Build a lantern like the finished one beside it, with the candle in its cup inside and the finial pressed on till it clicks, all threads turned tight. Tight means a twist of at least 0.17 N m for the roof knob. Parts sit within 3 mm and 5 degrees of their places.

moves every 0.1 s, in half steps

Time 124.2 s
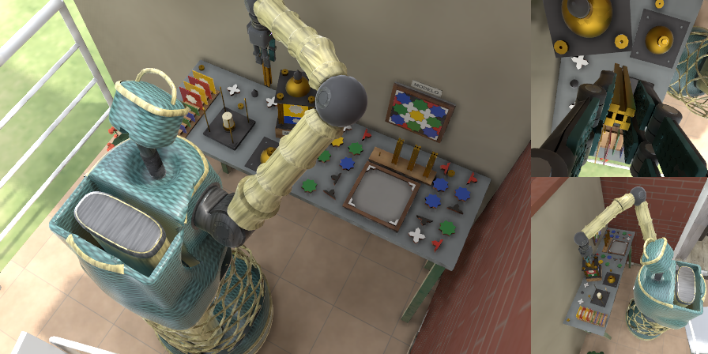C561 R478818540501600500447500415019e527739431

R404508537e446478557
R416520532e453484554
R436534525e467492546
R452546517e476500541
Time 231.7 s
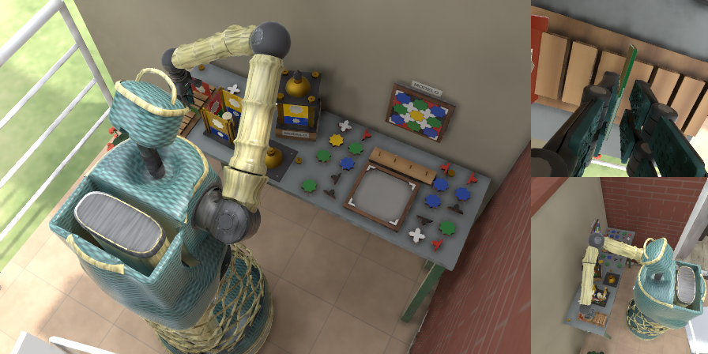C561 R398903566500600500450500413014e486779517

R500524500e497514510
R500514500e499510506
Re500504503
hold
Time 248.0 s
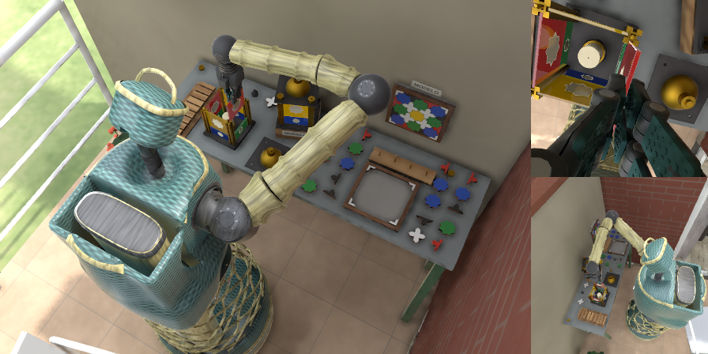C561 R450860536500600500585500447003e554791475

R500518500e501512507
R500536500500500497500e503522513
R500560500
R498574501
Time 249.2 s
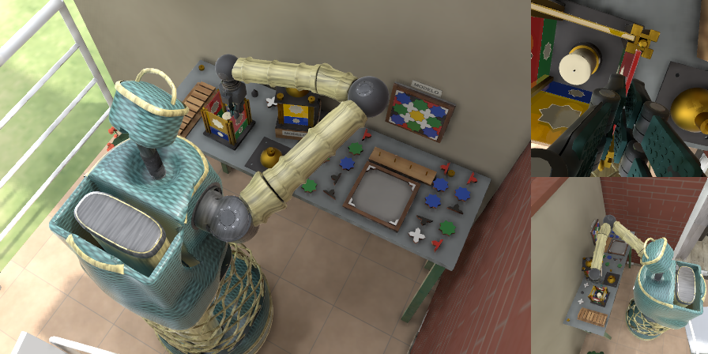C561 R451882536501600500585499447003e554801481

R500502500500500500510
R498502501500500500508
hold
hold
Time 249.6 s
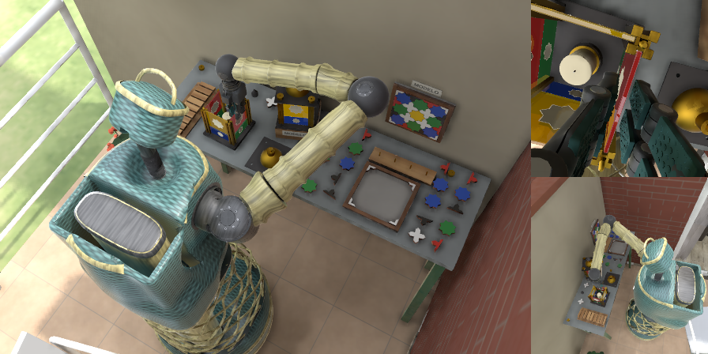C561 R451882536501600500585499447014e554801481

R499500498502500499540
R499486498502500499540
R500468500500500500540
R502454509500500500540e498482491
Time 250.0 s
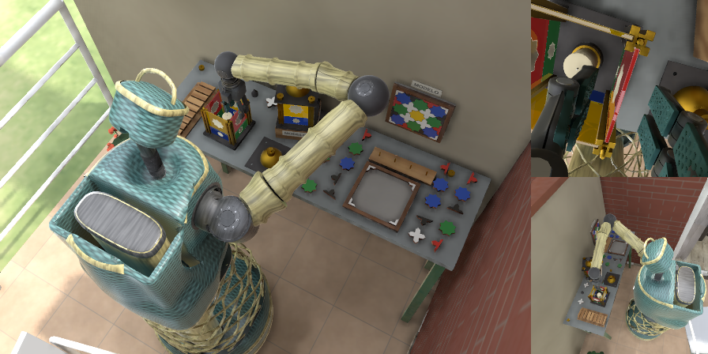C561 R451877536501600500585499447063e554798480

R502450516500504500540e495482494
R503462526500516500540e492482499
R505480532500530500535e488486504
R506490541498536501500
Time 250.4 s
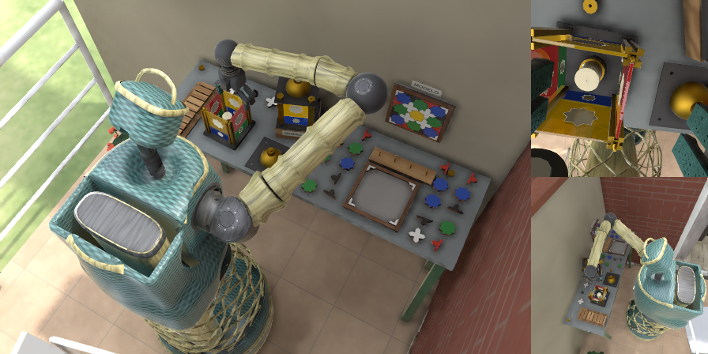C561 R451870541501600500578499437112e553795480

R509496547498538501500
R509496551500538500500
R507496551503536500500e485492514
R506496543503530500500e490498513
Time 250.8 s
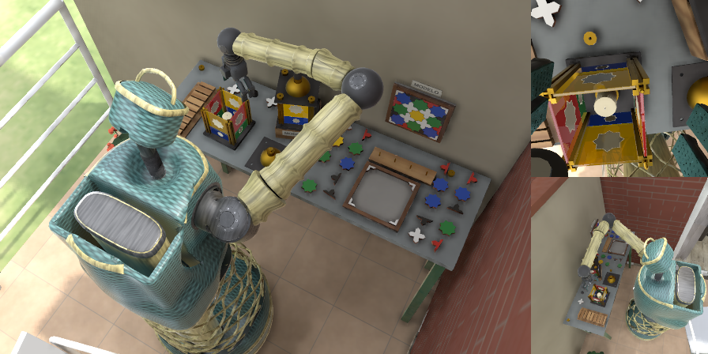C561 R453868553500600500555500416112e549793482

R507498535500526500500e492496509
R505500519500514500500e494498505
R499500506
hold
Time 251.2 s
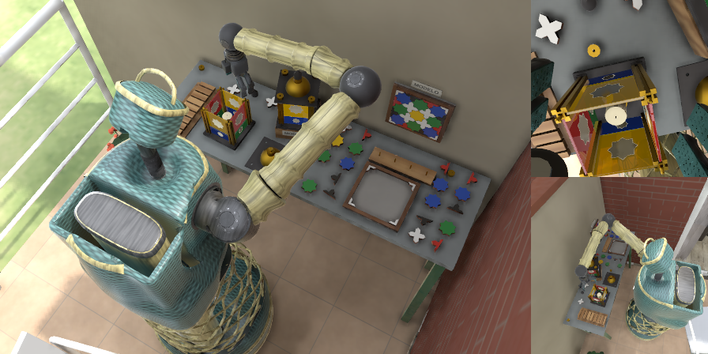C561 R454868556500600500547499412112e548793484

hold
R506506488500496500460
R513510472500492500460
R527514446500484500460
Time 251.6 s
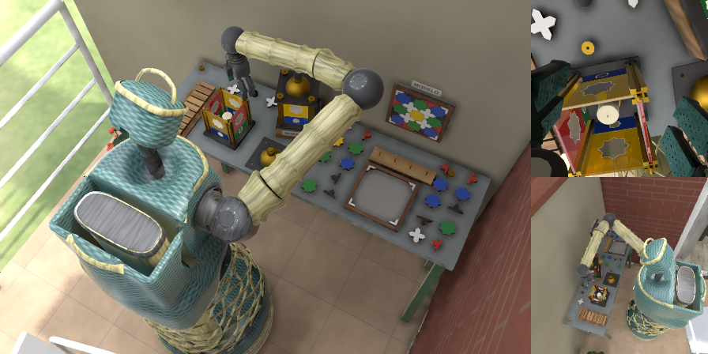C561 R456869552500600500551500414081e550793482

R537518428500476500460e551522445
R543522416500474500478
R546526413500472500500
R544526410500472500500e555526421
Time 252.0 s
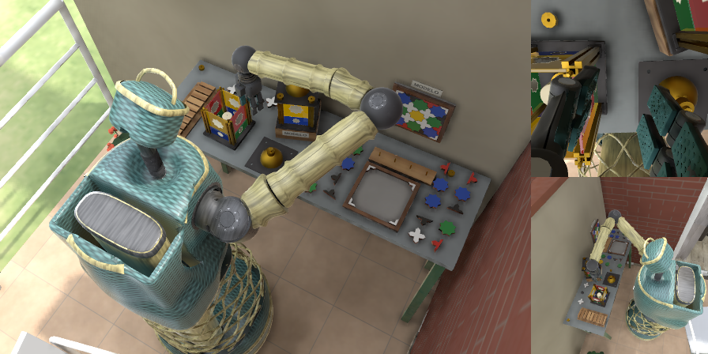C561 R465873537500600501565500424048e561797467

R544524410498472501500e553532418
R545524412497470500500e547530417
R544526417499470498500e543530418
R535528432499474498500e535530432
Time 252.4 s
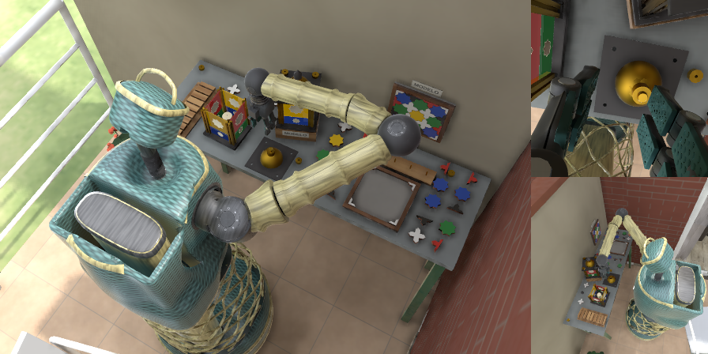C561 R475879516500600501582500442048e572803449

R528534445497478500500e527532446
R522550460497486500500e520532464
R515562471e517536479
R506556482e511528494
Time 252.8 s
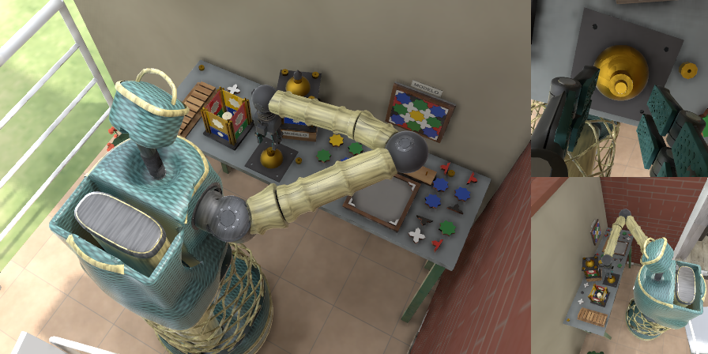C561 R480890507500600500586500450048e577811440

R502542493e505522503
R500522500
hold
hold
hold
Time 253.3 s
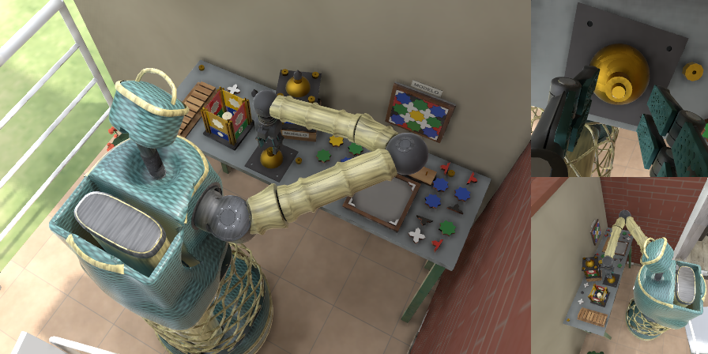C561 R480894507500600500586500449048e578814441

R498514501
R498530501
R497538500
R499538498
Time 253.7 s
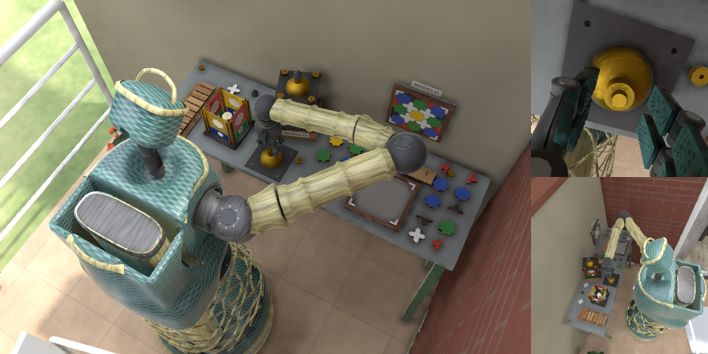C561 R480898507500600500586500449048e578816442

R499536498e503524508
R500530500
R498520501
hold
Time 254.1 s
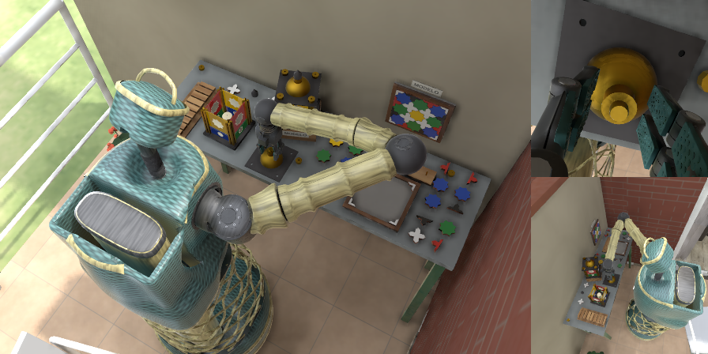C561 R480905507500600500586500449048e578820444

hold
R500500500500500500469
hold
hold
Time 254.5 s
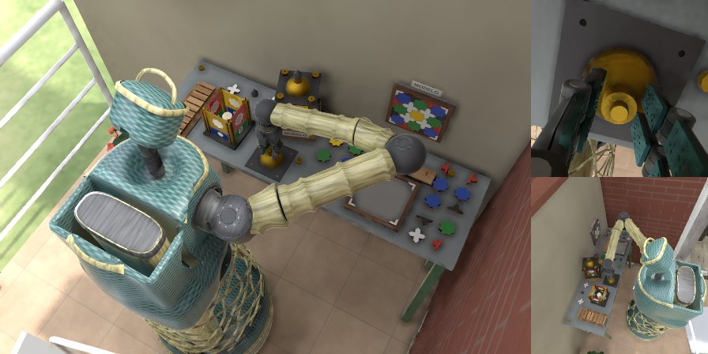C561 R480905507500600500586500449037e578820444

hold
hold
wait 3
R500484500
R500462500
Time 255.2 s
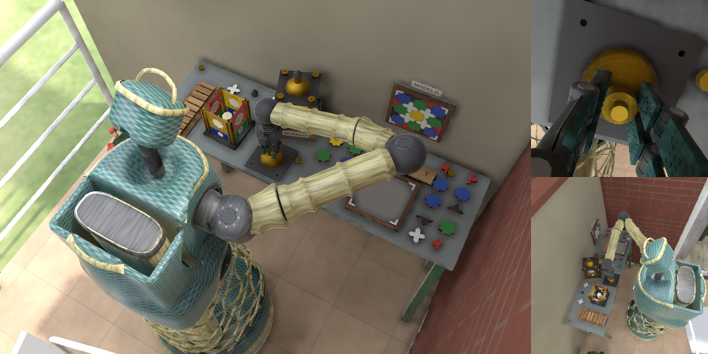C561 R480904507500600500586500449028e578819443

R498430501e496464482
R497402500e494454477
R497388500e492444471
R498386501e491444472
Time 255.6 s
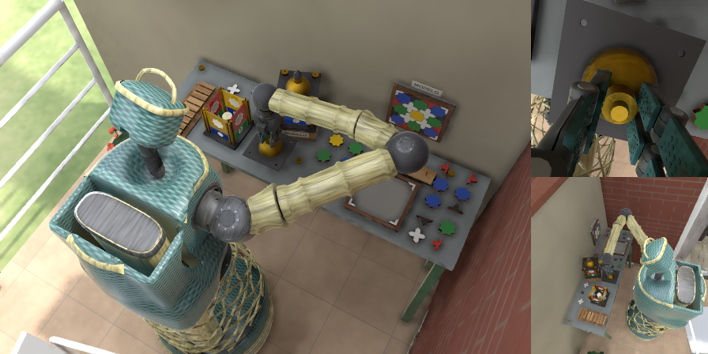C561 R480882507500600500586500449028e577809439

R498386501e489448473
R498386501e486450478
R494388505
R487392513
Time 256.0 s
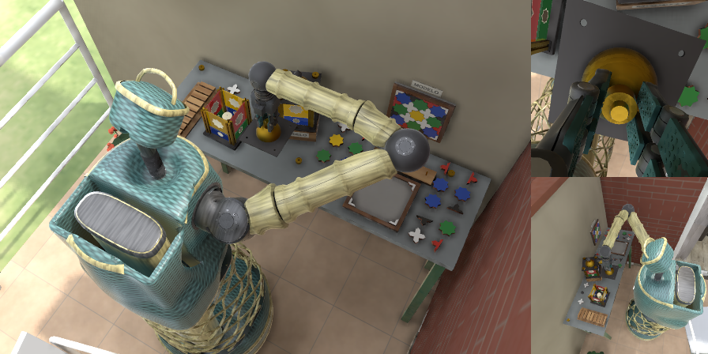C561 R479857508500600500586500449028e574798434

R468408527
R449428545e463450557
R431456561502502499500e455458586
R421480572e448462602
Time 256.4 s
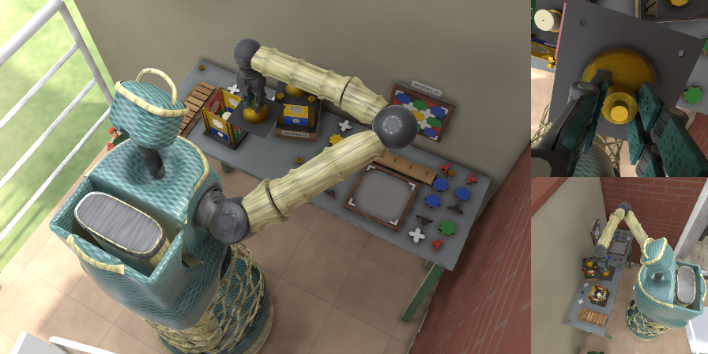C561 R467844518500600500586500449028e566787445

R417496575500502500500e440466605
R415502574e438472602
R415504574501502502500e434476597
R420508573501504502500e433482590
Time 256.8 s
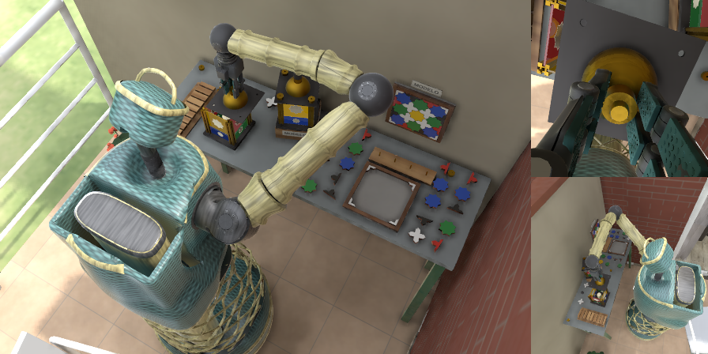C561 R449845534500600499585499447027e553781467

R433522560e445494576
R450534544e458506560
R468548527e474514545
R481556518e486520534
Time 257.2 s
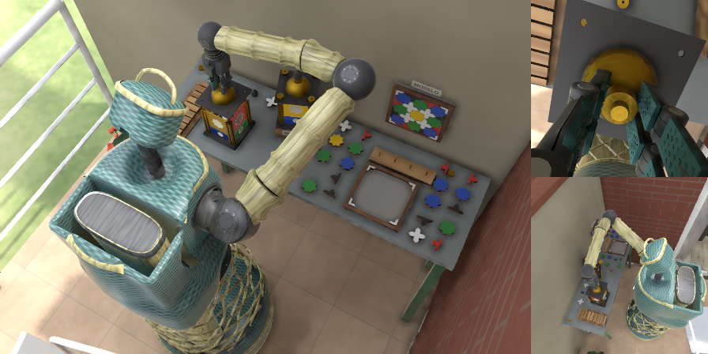C561 R440853543500600499585500447027e543781481

R490552510e496520524
R495540504e500518516
R499522498
hold
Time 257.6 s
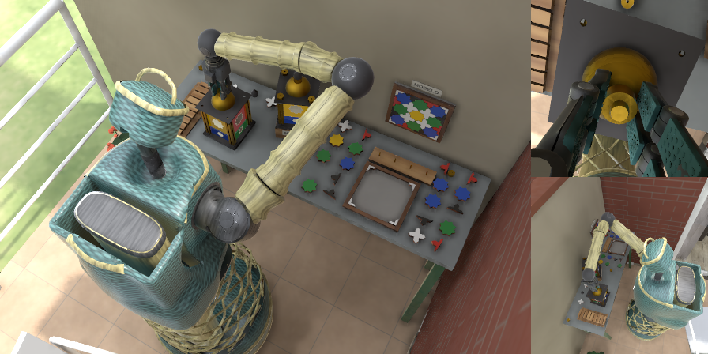C561 R439861544500600500585500447027e542785485

hold
R500498500
hold
R500504500
R500512500502502499500
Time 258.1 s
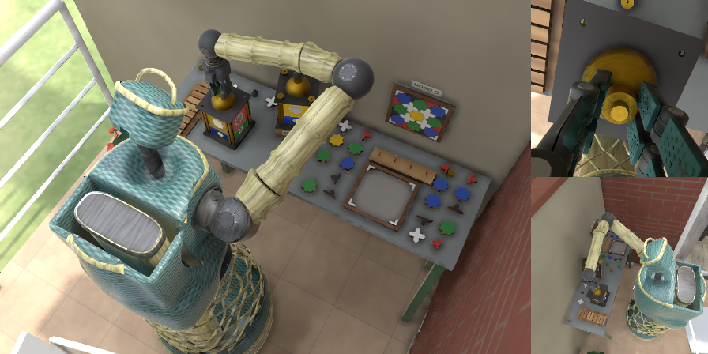C561 R439862544500600500585500447027e542785485

R500516500
R499516498
R499516498
R500514500
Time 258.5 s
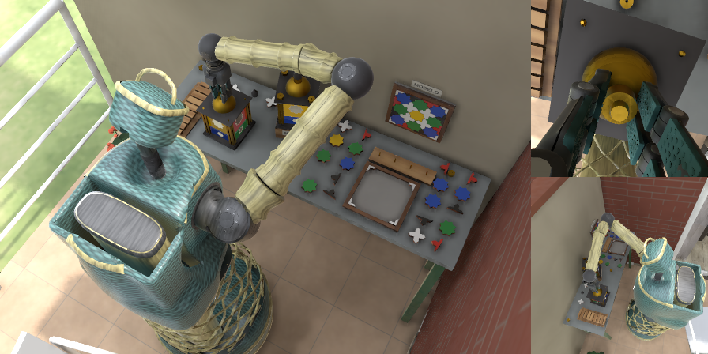C561 R439866544500600500584500446027e542786486

hold
R499502498
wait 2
R500504500499500498516
hold
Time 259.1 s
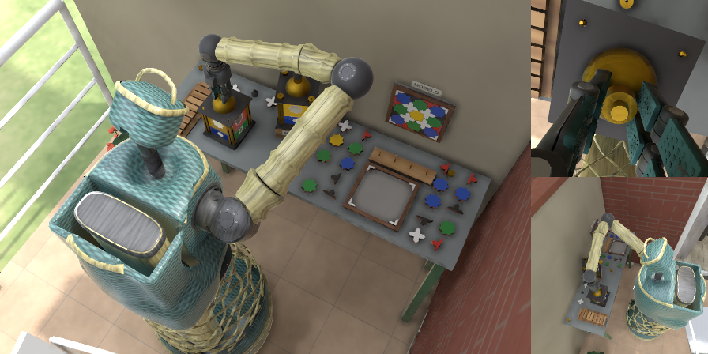C561 R439866544501600500584500446030e542786486

hold
hold
R499498498
R499484498
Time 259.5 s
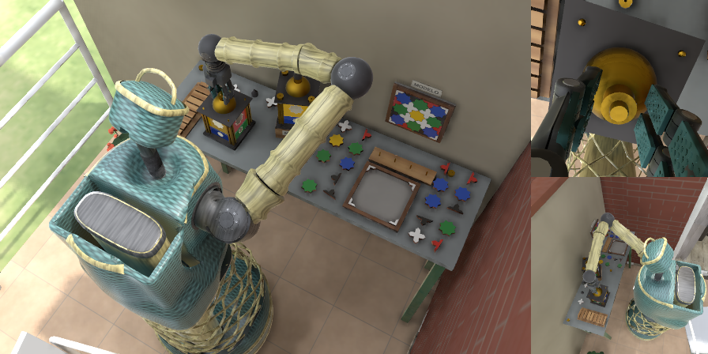C561 R439866544501600500584499446044e542786487

R498466501e501490492
R497440505e499482488
R496422511500500500490e492472486
R488432527500498500500
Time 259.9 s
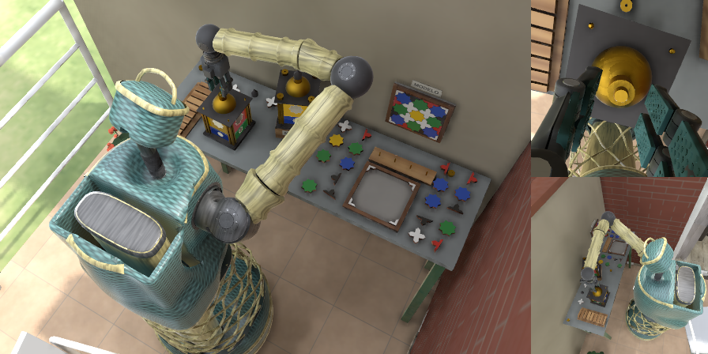C561 R438854545501600500584499446043e541782484

R482462542500494500500
R476496560498484497500
R471522571498474494500e454520561
R464540581499470496500e450534572
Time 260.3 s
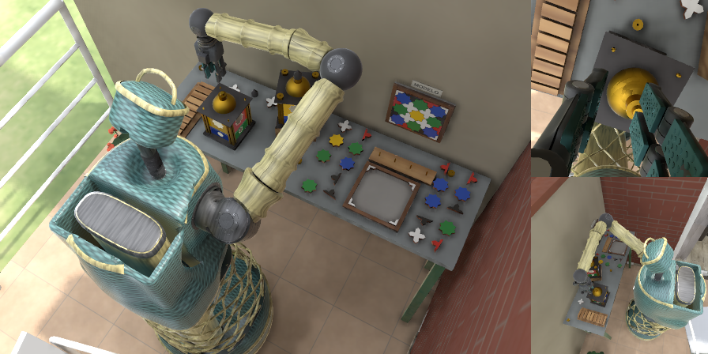C561 R434850556503600499590497456034e533782492

R462550588501472494500e444538574
R462554591501474494500e440538572
R460554592502474496500e437540569
R460552592502474496500e436542565
